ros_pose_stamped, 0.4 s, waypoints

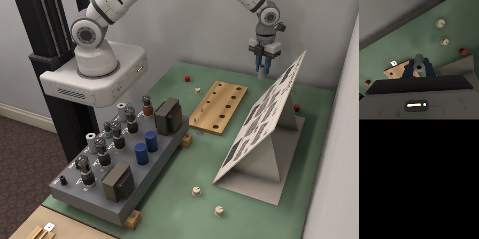R 627 267 100, 1 0 -100, 93 -37 1, 27. Base. Camera 861 -896 795, -36 69 -62, 90 42 -6
pose: {position: {x: 0.6270, y: 0.2673, z: 0.1001}, orientation: {x: 0.827, y: 0.563, z: 0.004, w: 0.003}}
gripper: {position: 0.0266}
base: {forward: 0.0000, left: 0.0000, turn_left: 0.000}

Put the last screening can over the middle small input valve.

pose: {position: {x: 0.5446, y: 0.1440, z: 0.1569}, orientation: {x: 0.899, y: 0.438, z: -0.002, w: 0.000}}
gripper: {position: 0.0001}
base: {forward: -0.0001, left: 0.0000, turn_left: 0.000}
